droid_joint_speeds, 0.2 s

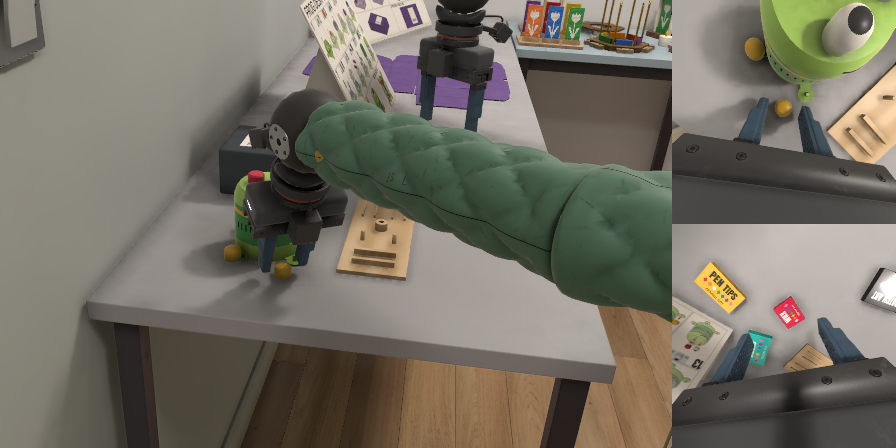R joints 115 52 -123 125 -85 70 29, 627 -225 116, 0 1 -100, -63 77 1, 80. L joints 79 36 -89 90 87 -63 -15, 877 67 27, 14 -35 -93, -93 -36 0, 38. Torso joints 609. Camera 863 858 474, -6 -89 -45, -100 4 4

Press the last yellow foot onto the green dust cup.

[0.00, 0.00, 0.00, 0.00, 0.00, 0.00, 0.00, 0.27, -0.05, 0.00, -0.01, -0.01, -0.04, 0.04, -0.01, 0.65, 0.000]
